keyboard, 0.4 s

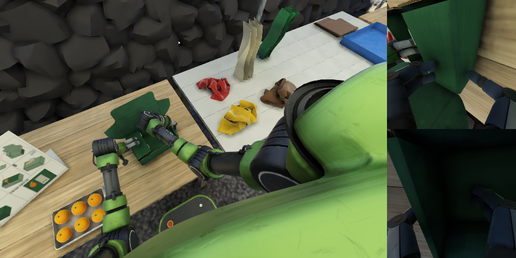R -153 846 458, 6 100 5, -79 7 -61, 80, tips 0 -49 145, 12 48 147, -12 48 147. L -324 790 350, 33 76 55, -76 57 -32, 54, tips 0 36 133, 12 -34 133, -12 -35 134. Base. Head -29 60. Camera 1669, 0 87 50, 100 0 0

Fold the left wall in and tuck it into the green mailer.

R> z7 L> d4 f13 s5 k4 l4 x7 thumb 0 -5 -4 index 0 1 0 middle 0 5 -4
